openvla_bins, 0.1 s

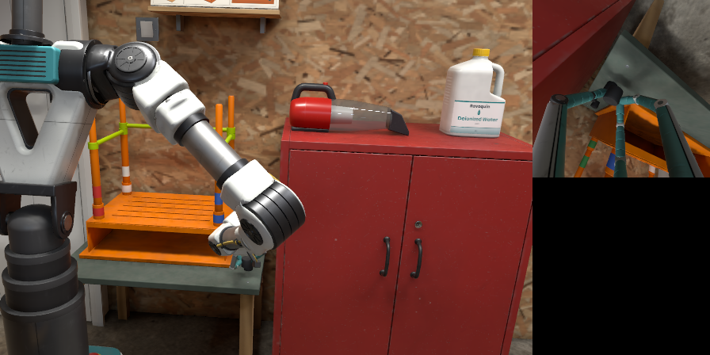R -83 261 1415, -8 49 87, -100 -1 -8, 17, tips 0 -38 201, 3 -1 196, -3 -1 196. Base. Camera 1154, 3 -96 -28

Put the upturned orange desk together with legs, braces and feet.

129 111 134 128 128 128 33 128 128 128 128 128 128 128 128 128 128 128 128
